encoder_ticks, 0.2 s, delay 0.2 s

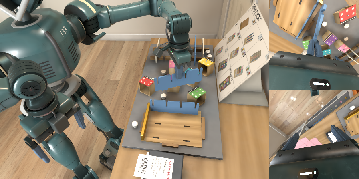R joints 111 52 -89 118 -70 99 -112, 374 -195 258, 0 0 -100, 0 100 0, 110. L joints 88 57 -79 104 -89 99 -84, 453 271 173, 1 0 -100, -74 67 -1, 5. Torso joints 362. Base. Camera 749 -303 706, -50 54 -68, 79 60 -11
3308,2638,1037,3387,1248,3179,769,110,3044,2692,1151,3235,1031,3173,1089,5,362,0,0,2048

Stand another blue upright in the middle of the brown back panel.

3308,2638,1038,3387,1248,3178,770,110,3049,2488,1145,3124,1013,3174,959,0,362,0,0,2048
